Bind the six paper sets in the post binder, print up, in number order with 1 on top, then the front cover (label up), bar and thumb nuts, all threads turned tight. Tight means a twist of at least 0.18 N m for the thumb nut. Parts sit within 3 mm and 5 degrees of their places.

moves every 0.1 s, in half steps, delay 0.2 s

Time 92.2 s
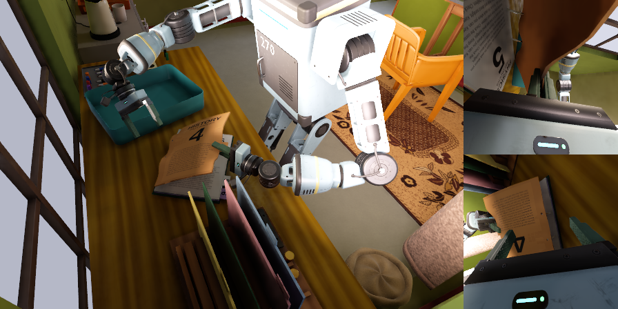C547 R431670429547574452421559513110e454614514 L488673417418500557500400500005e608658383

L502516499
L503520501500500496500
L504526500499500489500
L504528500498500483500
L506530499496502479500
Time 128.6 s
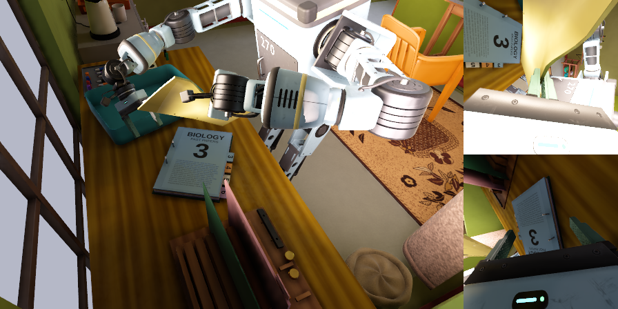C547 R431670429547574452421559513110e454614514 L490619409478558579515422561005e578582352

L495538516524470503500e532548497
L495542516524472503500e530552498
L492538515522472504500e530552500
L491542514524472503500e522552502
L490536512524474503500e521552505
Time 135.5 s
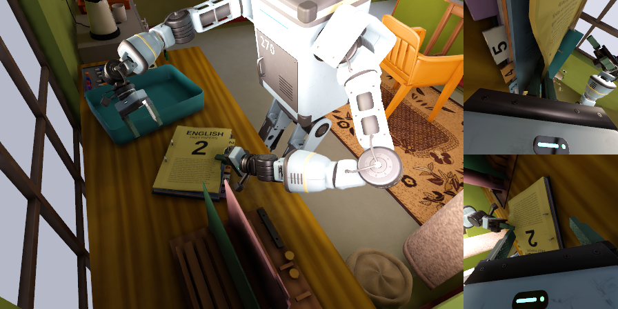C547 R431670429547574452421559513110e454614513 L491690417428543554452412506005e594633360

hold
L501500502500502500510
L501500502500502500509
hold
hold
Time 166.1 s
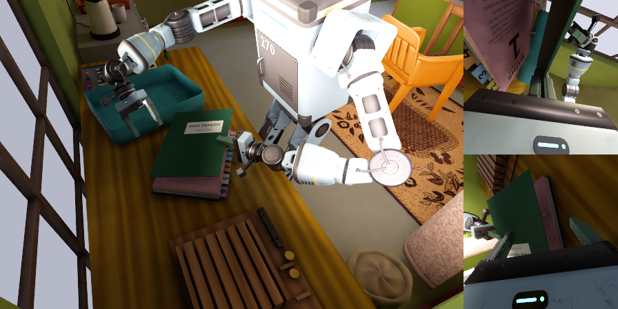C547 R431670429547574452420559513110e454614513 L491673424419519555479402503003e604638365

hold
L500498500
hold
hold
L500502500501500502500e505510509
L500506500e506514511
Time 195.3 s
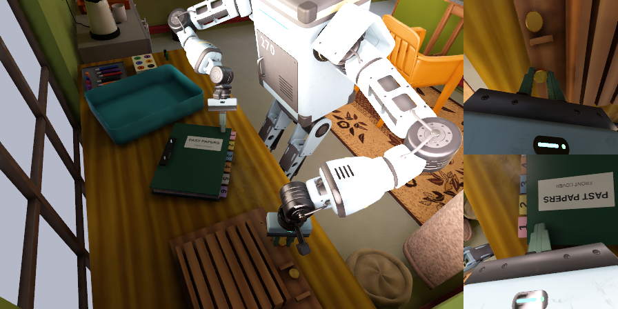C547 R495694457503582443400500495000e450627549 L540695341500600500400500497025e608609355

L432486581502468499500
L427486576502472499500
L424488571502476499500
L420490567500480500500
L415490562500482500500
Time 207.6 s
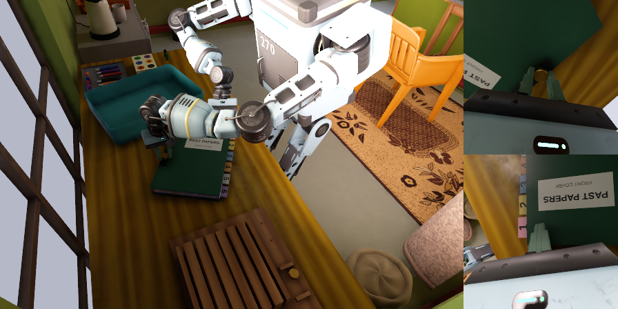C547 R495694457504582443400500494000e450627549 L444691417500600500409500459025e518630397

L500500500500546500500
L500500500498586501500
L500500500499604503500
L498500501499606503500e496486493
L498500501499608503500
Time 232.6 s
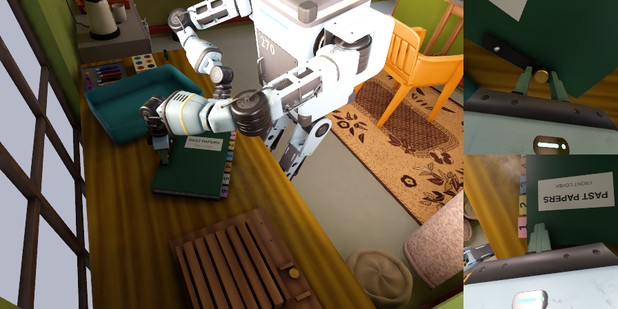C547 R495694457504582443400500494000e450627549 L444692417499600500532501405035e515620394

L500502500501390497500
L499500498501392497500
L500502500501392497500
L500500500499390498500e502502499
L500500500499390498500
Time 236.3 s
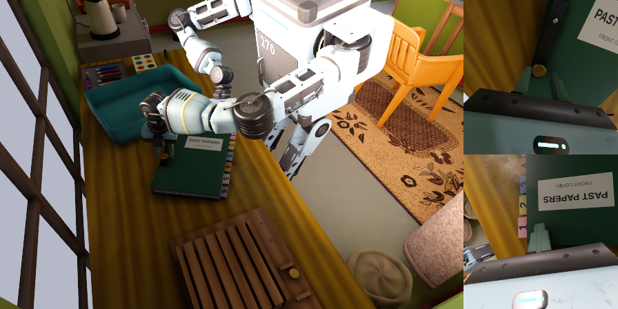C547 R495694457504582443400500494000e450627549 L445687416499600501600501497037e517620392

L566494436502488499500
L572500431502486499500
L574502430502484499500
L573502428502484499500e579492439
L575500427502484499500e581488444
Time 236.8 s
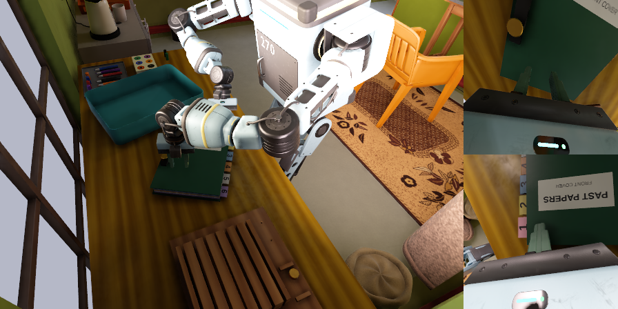C547 R495694457504582443400500494000e450627549 L462684400499600501600501508037e531618374

L575500427502486499500e582490450
L576502429502486499500e583492457
L574502430502484499500e584490463
L573500428503484501500e585488469
L575502427502486499500e584486474
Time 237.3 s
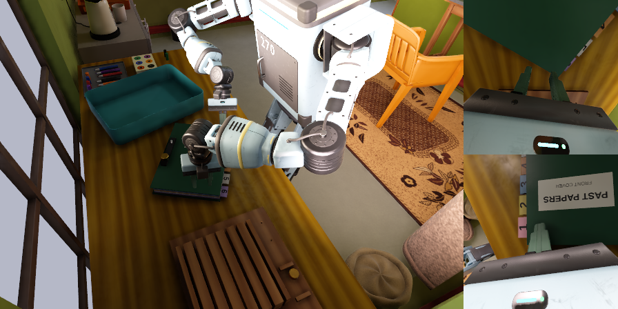C547 R495694457504582443400500494000e450627549 L483685381499600502597501522037e553616359

L575502427502486499500
L573502428502484499500
L572500426502484499503
L575502427502486499500
L576502429502486499500
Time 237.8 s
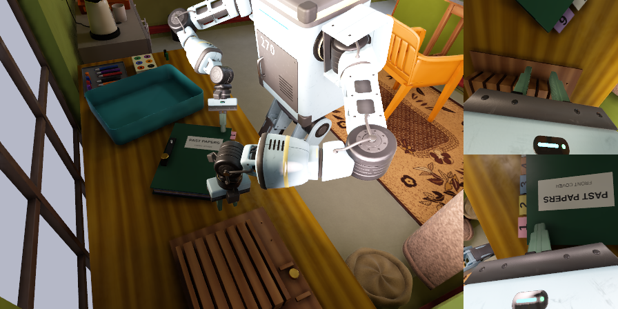C547 R495694457504582443400500494000e450627549 L503685361498600504593500536038e576612353

L575502427500484500500
L575502427500484500500
L575502427500484500500
L573504428500486500500
L575506427497486499500
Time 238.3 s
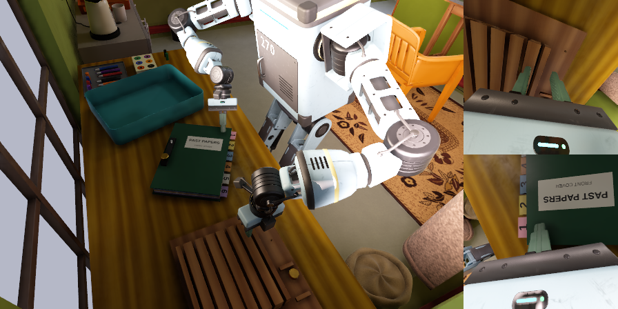C547 R495694457503582443400500494000e450627549 L524685342497600505587500549040e596608352

L574508430496484497500
L568510435495486496500
L557510445495488496500
L541508463496492497500
L526504475496496497500
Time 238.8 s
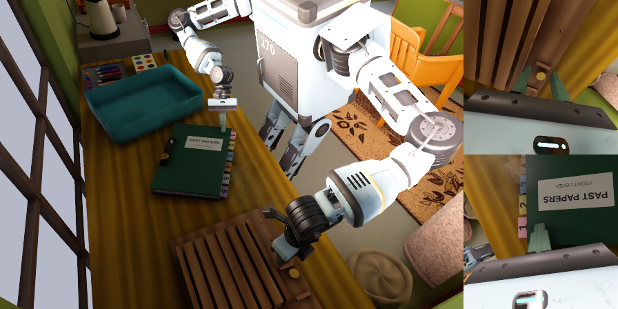C547 R495694457503582443400500495000e450627549 L543687324499600502580500560040e607604354

L511502487497498499500
hold
L500502500
hold
hold
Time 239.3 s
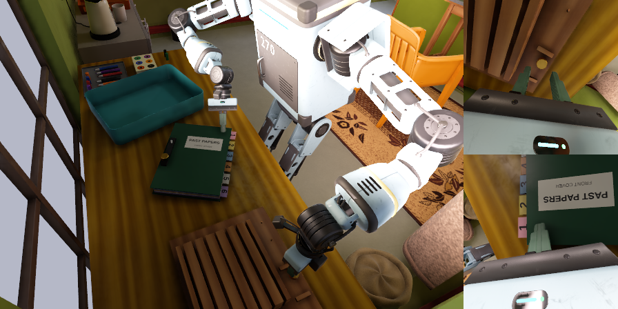C547 R495694457503582443400500494000e450627549 L548688319499600500578500563040e609603355

hold
L498510501
L498522501500500500497
L498538501
L498546501
L501544502
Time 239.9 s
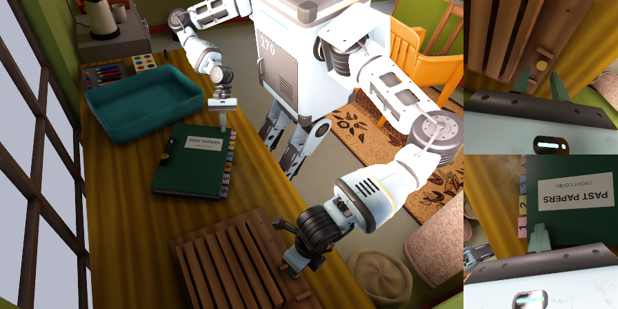C547 R495694457503582443400500494000e450627549 L548690319499600500578500563037e609604355

L501536502e485506497
L500526500
L499514498
L501510502
hold
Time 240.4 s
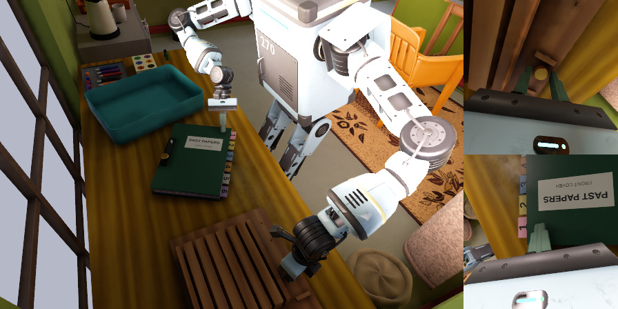C547 R495694457503582443400500494000e450626549 L548700319499600500578501563037e605607354

hold
L500498500500500500494
hold
L499500498500500500494
L499500498500500500494
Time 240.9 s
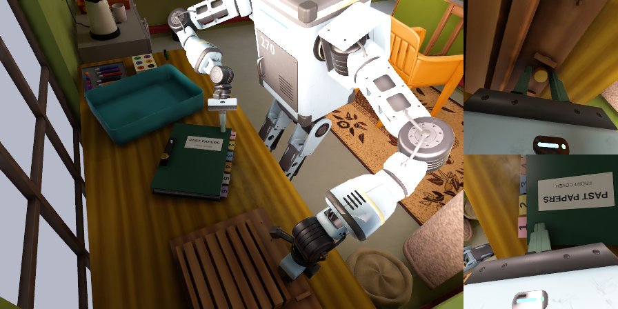C547 R495694457504582443400500494000e450626549 L548701320499600500578500563034e605607354

L500500500500500500494
L500500500500500500494
hold
L500500500500500500494
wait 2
L498494501
L496484502500498500500
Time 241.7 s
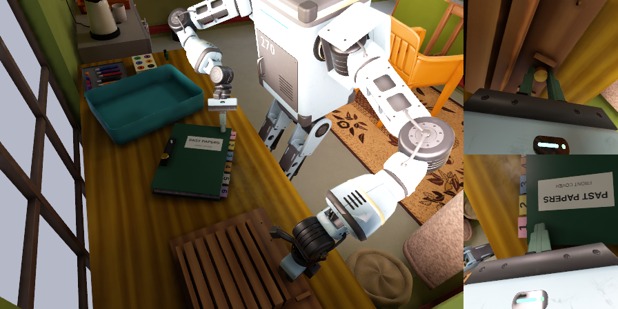C547 R495694457503582443400500494000e450626549 L548701320499600500578501563025e605607354

L491476509500494500500
L486474521500488500500
L479476538499480498500
L470478551499474498500
L463482562500468500500
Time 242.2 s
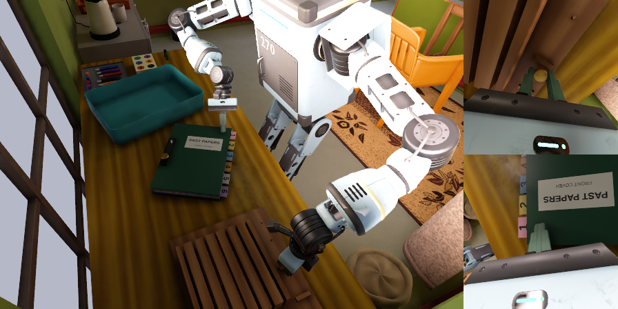C547 R495694457503582443400500494000e450626549 L546696323499600500573501568025e606605354

L459488569500464500500
L458490571500464500500
L458492571500464500500
L458492571500464500500
L459490569500462500500
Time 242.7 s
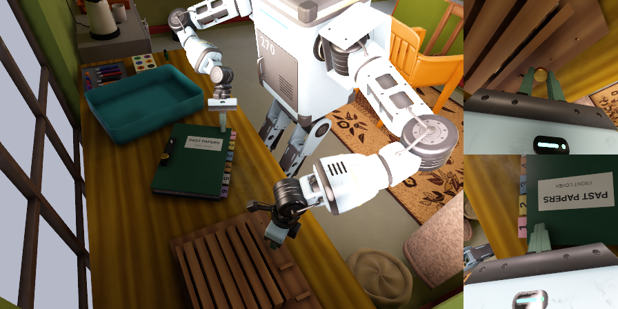C547 R495694457504582443400500494000e450626549 L536692340500600498549502587025e605605354

L458490567502462499500
L455492566502462499500e459510494
L452494563500464500500
L451494557500464500500
L448496556503462501500
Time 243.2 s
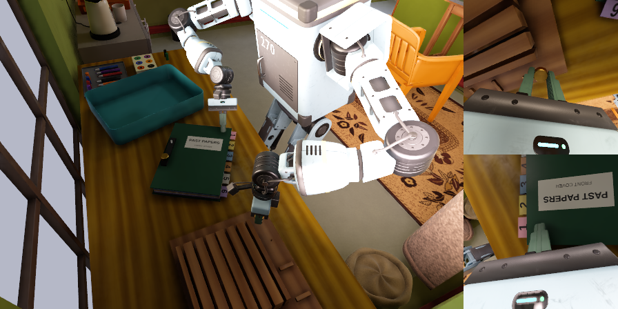C547 R495694457503582443400500494000e450626549 L524690359501600498516502599025e596609353

L446494553503462501500
L446494553500462500500
L447496550500464500500
L445496551501464502500e438514507
L446496553503462501500
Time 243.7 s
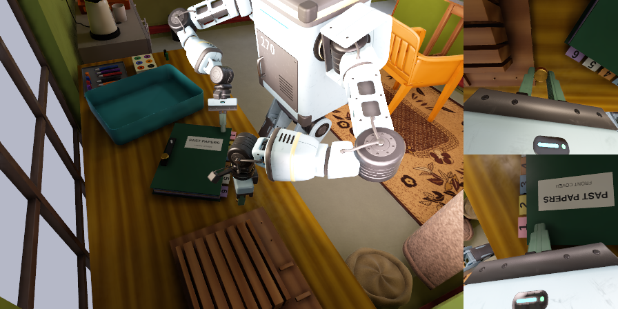C547 R495694457504582443400500494000e450626549 L510688373501600498481502598025e582614353

L446494553502462499500
L446494553500464500500
L446494553500464500500
L446496553501462502500
L445496551501462502500
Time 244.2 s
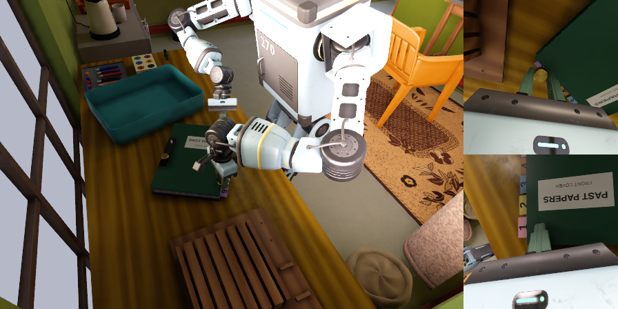C547 R495694457504582443400500494000e450627549 L496687386501600499452502588025e565619356

L447494550500464500500
L447494550502464499500e438508532
L446496553501464502500e439506534
L446496553501464502500
L446496553500464500500
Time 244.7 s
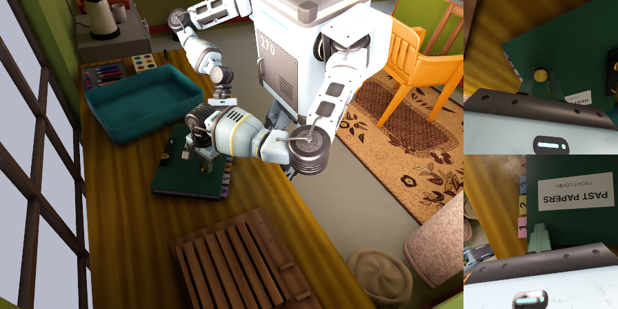C547 R495694457504582443400500494000e450627549 L482686400501600499425501566025e548623364

L445494551500462500500
L445494551501462502500
L445494551501464502500
L446496553502464499500
L446494553500464500500e449496554
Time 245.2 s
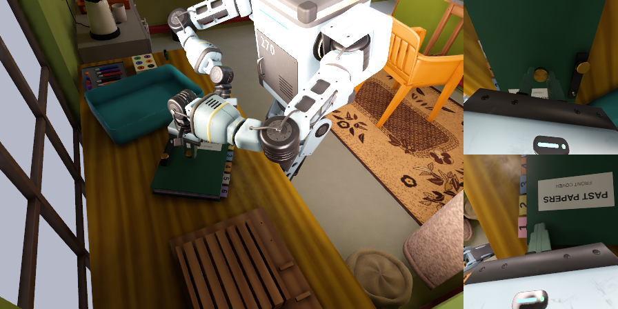C547 R495694457504582443400500494000e450627549 L467685414500600499407500536025e533626376

L447494550501464502500e453494554
L453496545501468502500e460496553
L461498538500472500500
L471498526500480500500
L480498517501488502500
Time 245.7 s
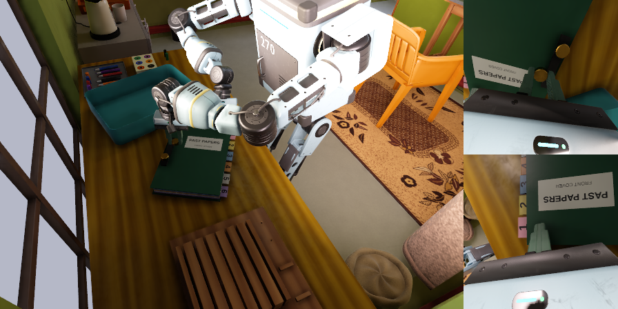C547 R495694457504582443400500494000e450627549 L452683429500600500400500501025e520625390

L490498507
L499500503500498500500
L500500500
hold
hold
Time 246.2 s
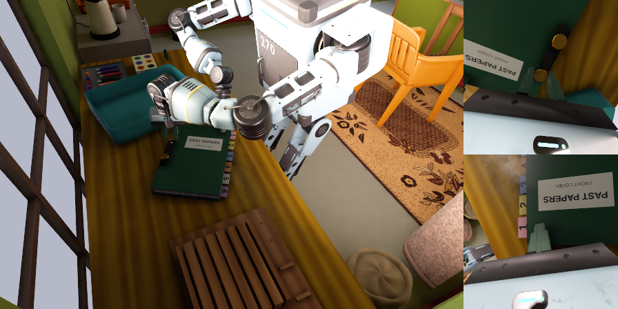C547 R495694457504582443400500494000e450626549 L448683432499600500400499493025e516625396

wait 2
L498504505
L495506512
L492510520
L491514525
L491518523
L495516516
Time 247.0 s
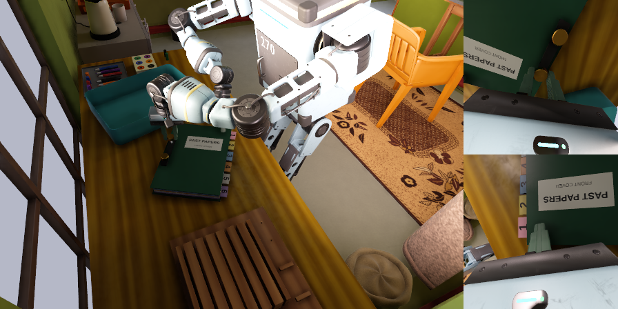C547 R495694457504582443400500494000e450626549 L447684434500600500400500493025e515626398

L497512508
L499508503
hold
hold
hold
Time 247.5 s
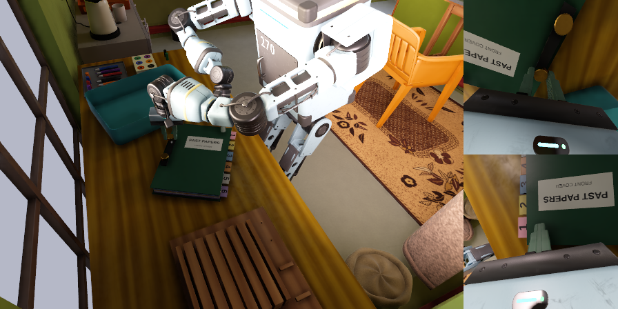C547 R495694457504582443400500494000e450626549 L446688438500600500400500493025e514627402

L500502500
L500504500
L499506498
L497506499
L498506501
L500506500
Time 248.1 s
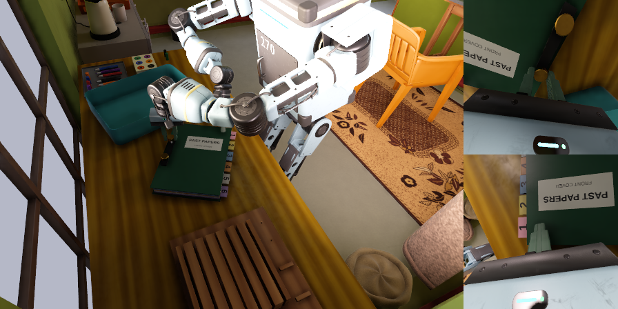C547 R495694457504582443400500494000e450626549 L446689438500600500400500493025e514628402

hold
hold
hold
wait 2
L500504500500500500490
L500508500500508500500
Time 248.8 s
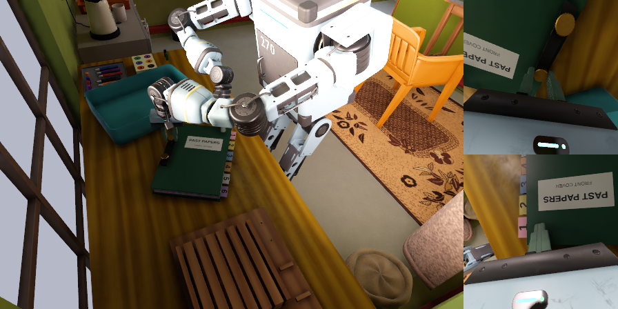C547 R495694457503582443400500494000e450626549 L446690438499600500400499493025e514628403

L500508500500544500500
L498504501500582500500e494488497
L498500501499600503500
L498500501499606503500
R498504501 L498500501500606504500
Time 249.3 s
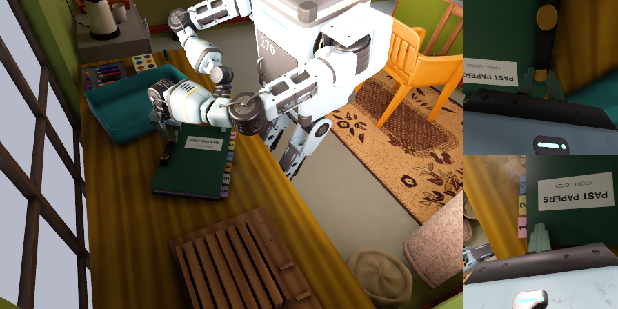C547 R495694457503582443400500494000e450627549 L446691438500600500406500533025e514627403

L498500501500606504500e498486496
L498500501501606506500
L498500501501606506500
L498500501500606504500
L500500500502604504500e495490496
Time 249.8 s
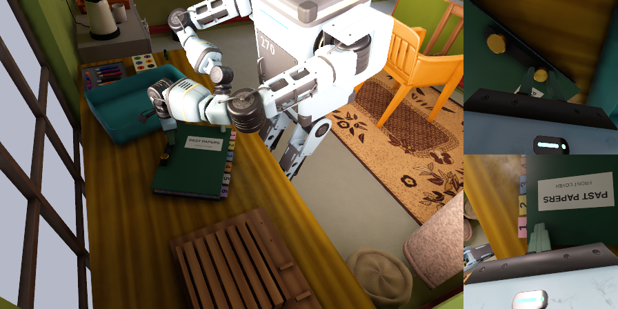C547 R495694457504582443400500494000e450627549 L446691438500600500476500597025e513624402

L500500500500604504500
L500500500500606504500
L501500502499606503500
L501500502499606503500e492488502
L500500500497606504500
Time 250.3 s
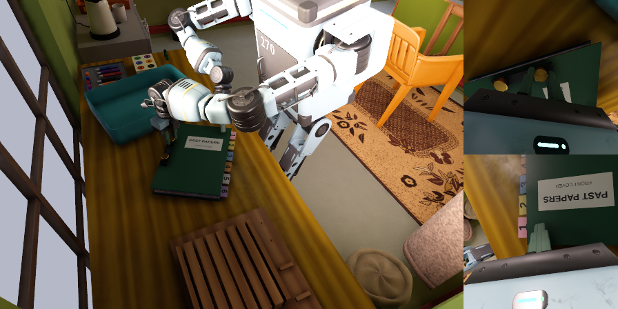C547 R495694457504582443400501494000e450626549 L446691438499600501567500574025e513622401

L500500500497606504500
L500500500498604505500
L500500500498606505500
L500500500498606505500e496488497
L500500500498606505500
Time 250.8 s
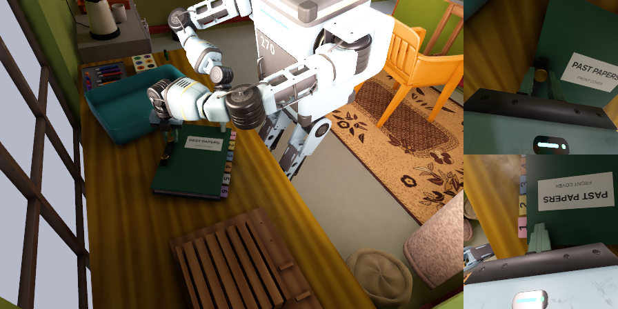C547 R495694457504582443400501494000e450626549 L446691438500600501599500485025e512620401

L500500500499606507500
L500500500501606506500
L500500500500604504500
L500502500500606504500e496492497
L500502500500606504500
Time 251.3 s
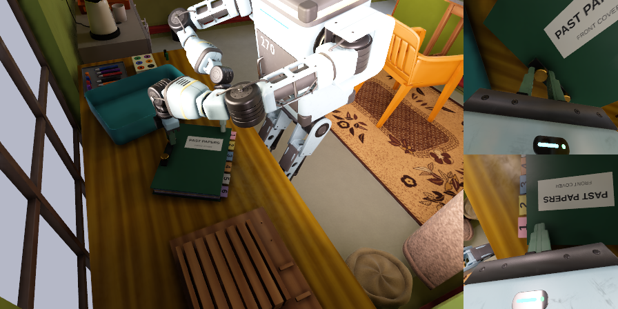C547 R495694457504582443400501494000e450626549 L446691438500600500542500409025e511618401

L500502500502598504500
L500502500501562502500
hold
hold
hold
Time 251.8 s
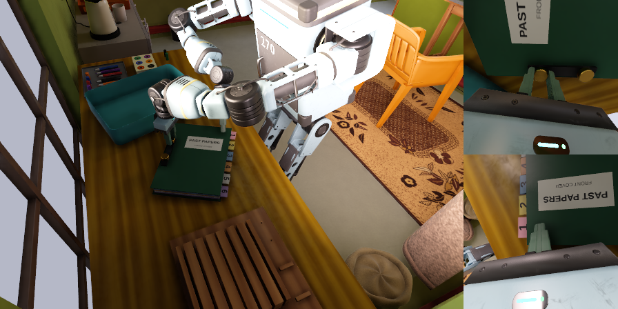C547 R495694457504582443400500494000e450626549 L446691438499600500468500405025e511617401

L500502500500500500510
hold
L498500501500500500500
hold
L500500500500476500500
